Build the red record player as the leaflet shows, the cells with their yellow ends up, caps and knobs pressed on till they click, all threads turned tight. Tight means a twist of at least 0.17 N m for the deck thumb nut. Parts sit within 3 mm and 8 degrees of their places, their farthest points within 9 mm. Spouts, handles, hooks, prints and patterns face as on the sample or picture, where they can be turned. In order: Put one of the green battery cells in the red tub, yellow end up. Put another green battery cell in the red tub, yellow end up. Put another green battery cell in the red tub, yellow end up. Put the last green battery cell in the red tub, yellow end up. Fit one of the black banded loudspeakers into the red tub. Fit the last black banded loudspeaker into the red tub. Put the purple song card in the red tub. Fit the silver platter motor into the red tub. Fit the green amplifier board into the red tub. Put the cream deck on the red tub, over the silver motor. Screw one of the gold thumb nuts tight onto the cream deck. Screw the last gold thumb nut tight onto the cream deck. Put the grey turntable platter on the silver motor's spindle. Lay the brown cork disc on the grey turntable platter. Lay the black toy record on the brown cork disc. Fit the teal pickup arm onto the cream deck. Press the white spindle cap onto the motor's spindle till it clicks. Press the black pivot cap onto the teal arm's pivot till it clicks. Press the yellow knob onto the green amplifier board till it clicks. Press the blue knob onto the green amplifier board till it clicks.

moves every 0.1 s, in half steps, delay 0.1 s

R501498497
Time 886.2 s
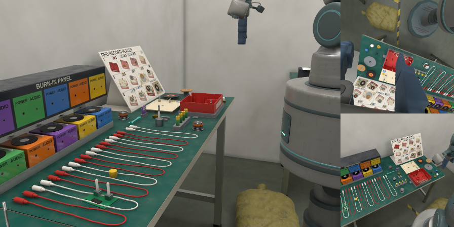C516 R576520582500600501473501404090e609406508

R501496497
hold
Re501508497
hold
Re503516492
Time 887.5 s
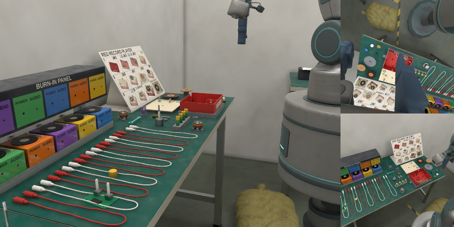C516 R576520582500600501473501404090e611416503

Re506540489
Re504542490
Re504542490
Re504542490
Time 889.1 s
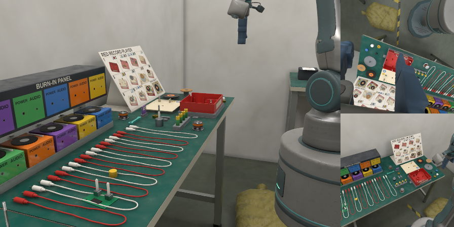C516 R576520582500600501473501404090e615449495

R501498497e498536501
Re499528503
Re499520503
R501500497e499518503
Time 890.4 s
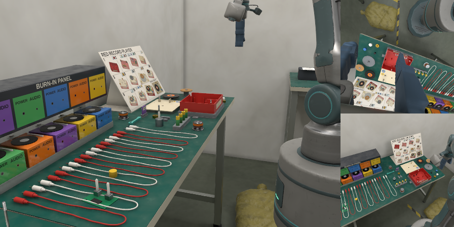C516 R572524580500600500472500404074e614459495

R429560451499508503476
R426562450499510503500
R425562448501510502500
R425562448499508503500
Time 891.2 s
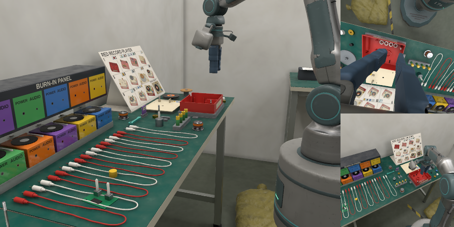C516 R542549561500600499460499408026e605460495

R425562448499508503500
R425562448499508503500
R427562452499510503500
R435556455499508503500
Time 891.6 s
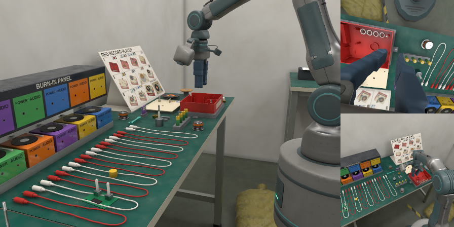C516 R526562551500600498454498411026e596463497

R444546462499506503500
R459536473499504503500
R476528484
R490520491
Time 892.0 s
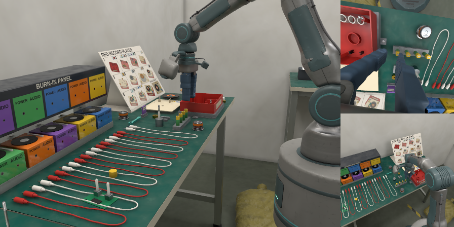C516 R514573543499600498450498413026e587467498

R498512494
R499504498
R500500500500502500500
hold
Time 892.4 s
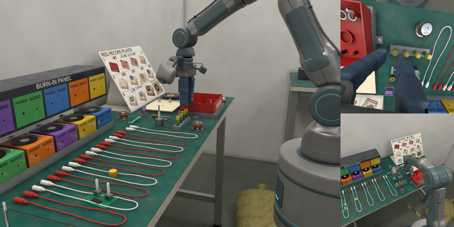C516 R512576542499600497450497414026e585468499

hold
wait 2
R503496497
hold
R503494497
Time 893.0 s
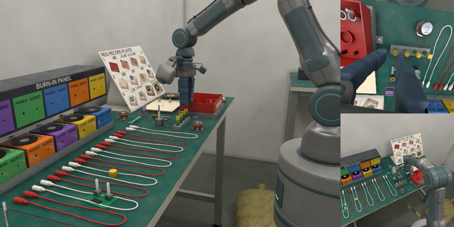C516 R512576542499600497449497414026e585468499

hold
hold
hold
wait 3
R497510499501498502500
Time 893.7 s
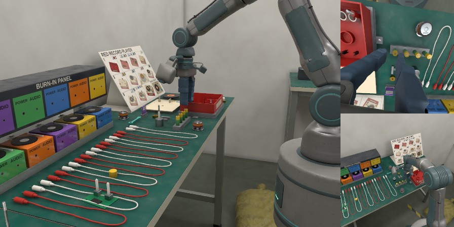C516 R512576542499600497449497414026e585467499

R493522499
R491540499500498500500
R496548500
R500544500
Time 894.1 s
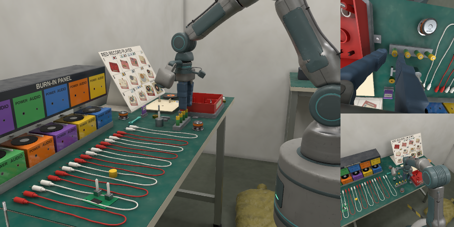C516 R511582542499600497450497414026e583469500

R504530499
R504514499
R502502499
hold
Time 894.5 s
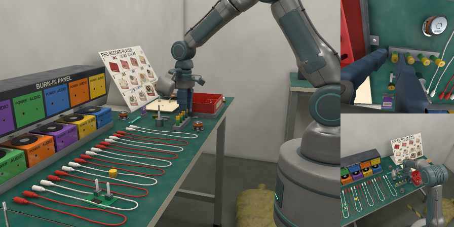C516 R511588542499600497450497413026e580471502

hold
hold
R502498499500500500474
hold
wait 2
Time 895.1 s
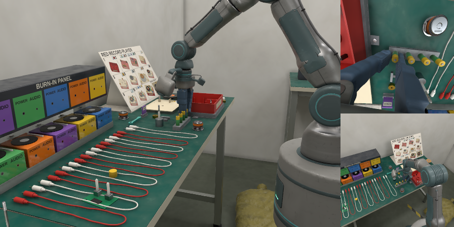C516 R511588543499600497450497413013e580471502

hold
hold
R501482497
R501466497
R501442497
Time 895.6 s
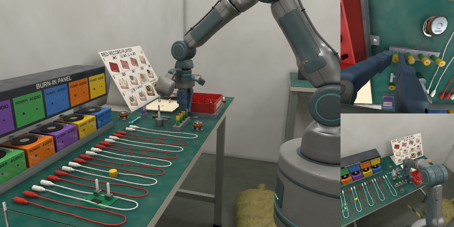C516 R511588543499600497450497413013e580471502

R501426497
R502406499
R508396503
R535414523
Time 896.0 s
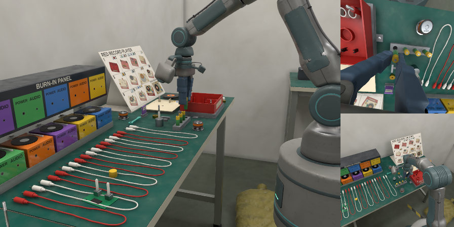C516 R511573542498600497450497413013e585467499

R565446545
R587476562500500500500
R594492568
R593506566
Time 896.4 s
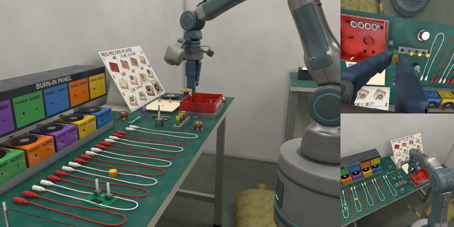C516 R522561550498600497450496413013e594464498

R587518562
R559546541
R531568518
R508570503
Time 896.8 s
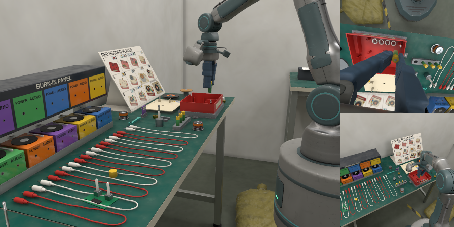C516 R539565563498600497450496413013e600463501

R504550499
R503530497
R501516497
R499506498
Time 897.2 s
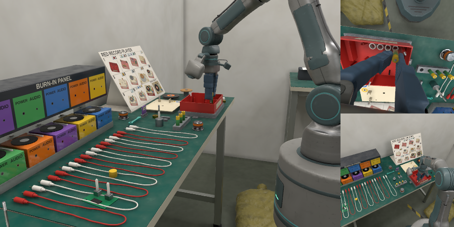C516 R540576563499600498450497413013e597465504

hold
R501498497
hold
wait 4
R504504499502500499500
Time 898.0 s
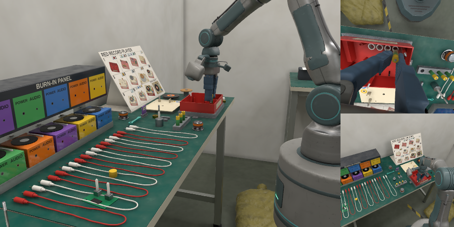C516 R539578563498600498450497413013e596465505

R506512498503500497500
R504516499
R502516499
R502512499
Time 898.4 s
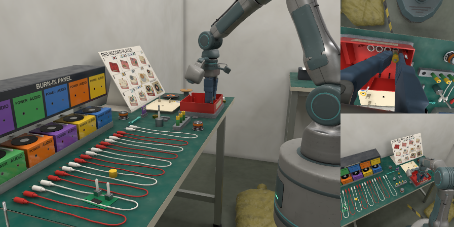C516 R540580563500600499450499413013e595465505

R501508497
R501504497
R501504497
R501502497
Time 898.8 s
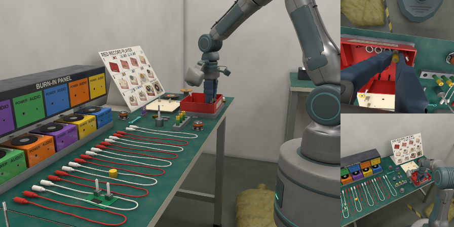C516 R540583563500600499450499413013e595466506

R501500497
hold
hold
R502502499
R502508499
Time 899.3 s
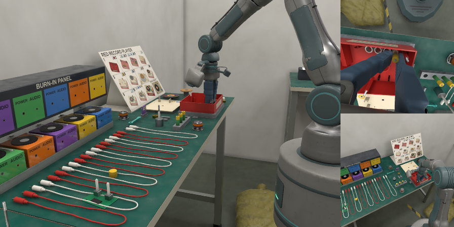C516 R540583563500600499450499413013e594466506

R501512497
R501512497
R501508497
hold
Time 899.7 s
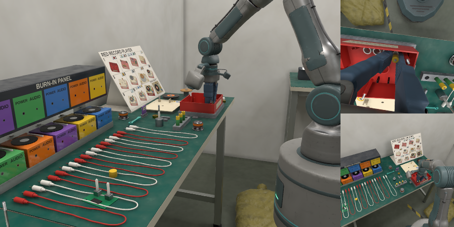C516 R540586563500600499450499413013e593467507

R501498497
hold
hold
R501498497500500500513
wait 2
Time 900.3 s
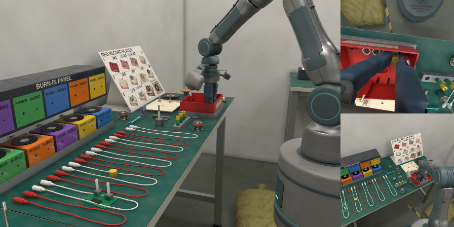C516 R540586563500600499450499413013e593467507

hold
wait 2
R501490497
R501478497
R501456497
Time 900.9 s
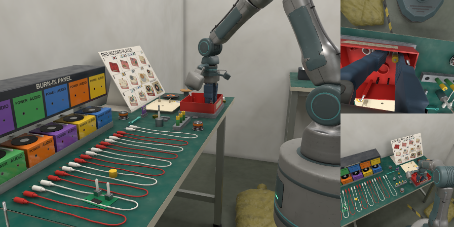C516 R540586563500600499450499413026e593467507

R501434497
R499414498
R499400496
R482408481
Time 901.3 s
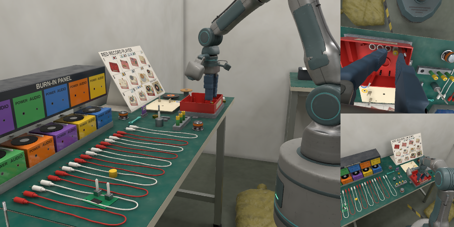C516 R540574563500600499450499413026e597464503

R454436456
R431470435498500501500
R421488426
R420496424
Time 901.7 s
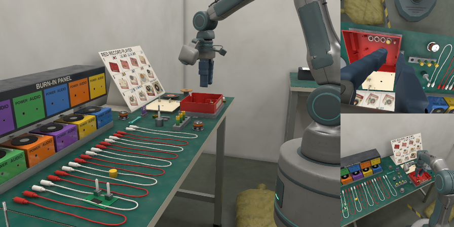C516 R532561556500600499450499413026e598462498

R420498422
R425508425
R430524431499500503500
R450544449
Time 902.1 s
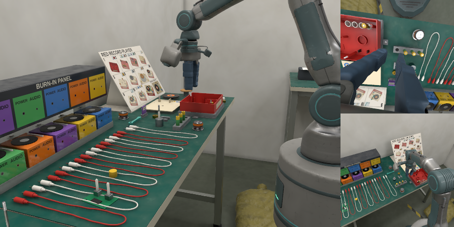C516 R515561541500600499450499413026e591464495

R474562474
R494564491
R502552499
R502534499
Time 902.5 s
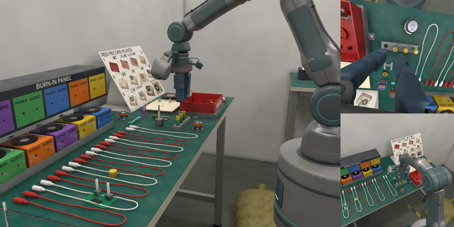C516 R508572534499600498450498413026e585467495

R502520499
R502510499
hold
hold
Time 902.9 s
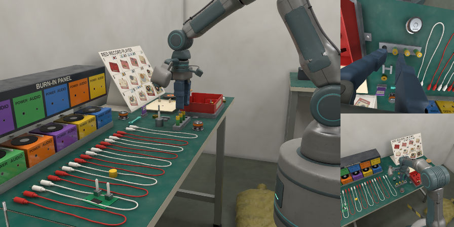C516 R508578534499600498450498413026e583468496

R501498497
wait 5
R502508499
R500518500498500501500
R499532498
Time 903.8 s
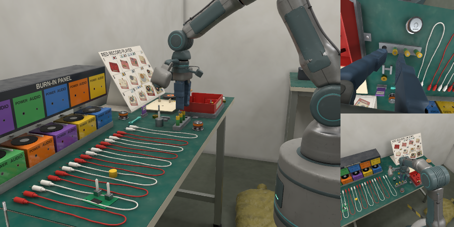C516 R508579534499600498450498413026e583468497

R499540498
R502536499
R503524501
hold
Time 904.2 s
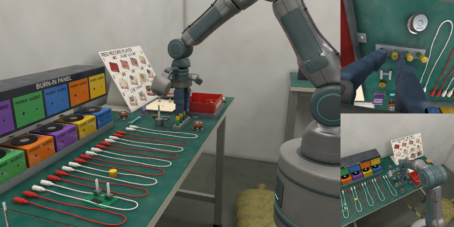C516 R508586534499600497450497413026e579470498

hold
hold
R502498499
hold
